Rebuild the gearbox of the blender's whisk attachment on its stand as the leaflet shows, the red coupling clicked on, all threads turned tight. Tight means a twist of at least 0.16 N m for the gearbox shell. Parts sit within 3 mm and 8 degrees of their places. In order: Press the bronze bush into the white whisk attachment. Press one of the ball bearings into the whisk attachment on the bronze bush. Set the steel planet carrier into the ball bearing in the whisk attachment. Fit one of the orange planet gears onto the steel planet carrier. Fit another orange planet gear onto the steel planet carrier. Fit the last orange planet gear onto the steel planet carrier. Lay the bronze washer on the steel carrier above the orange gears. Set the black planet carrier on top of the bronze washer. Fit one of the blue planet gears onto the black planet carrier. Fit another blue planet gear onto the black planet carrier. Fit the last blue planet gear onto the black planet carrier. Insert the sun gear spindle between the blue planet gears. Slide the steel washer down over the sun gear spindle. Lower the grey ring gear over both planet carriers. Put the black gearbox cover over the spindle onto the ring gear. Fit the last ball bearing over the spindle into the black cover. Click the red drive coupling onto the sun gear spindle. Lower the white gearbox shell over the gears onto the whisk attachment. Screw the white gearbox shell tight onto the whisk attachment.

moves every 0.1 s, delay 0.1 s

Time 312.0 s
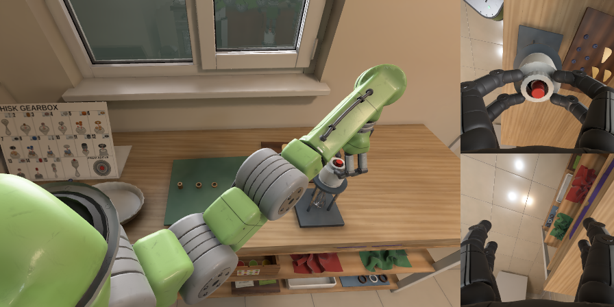C546 R646628276500600500463500593126t518426647i518574647m482574647r482426647e585593238 L578617353500600500470500595037t519527630i518474630m482475631r482527630e518575307 E528546

L498502500500449500500e501501501
L497502500499449500500e501501502
L497502500499449500500e501500502
L498502500500448501500e501500501
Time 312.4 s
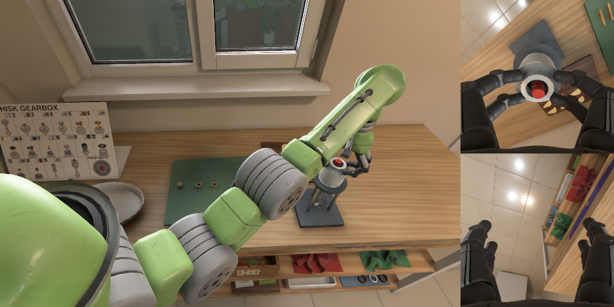C546 R646628276500600500463500593126t518426647i518574647m482574647r482426647e584593238 L578617353501600500408501539037t519527630i518474630m482476631r482527630e518575307 E528546

L498502500500448501500e502501501
L498502500500448500500m500499501e501501501
L497502500499449500500e500500501
L497502499499449500500e500501501
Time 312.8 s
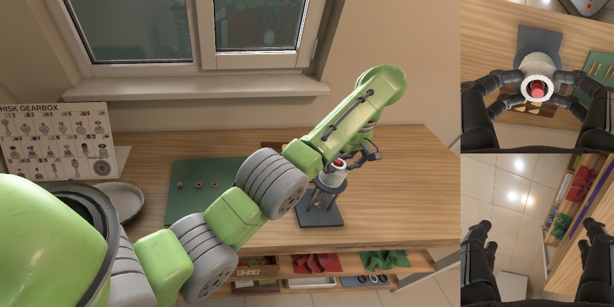C546 R646629276500600500463500593126t518426647i518574647m482574647r482426647e584593238 L578617353500600500407500463037t519527630i518474630m482476631r482527630e518574307 E528546

L497502500500449500500r500501501e501502501
L497502500500448500500e501502501
L498502499500449500500e501501501
L498503499499448500500e501501501
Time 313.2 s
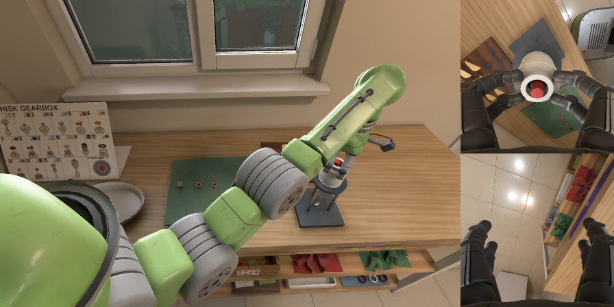C546 R646628276500600500463500593126t518426647i518574647m482574647r482426647e585593238 L578617353500600501451500413037t519527630i518474630m482475631r482527630e518575307 E528546

L498503499499448500500e500502501
L497503499500449500500e500503501
L497504499500449500500e500503500
L497504499500449500500e500503501
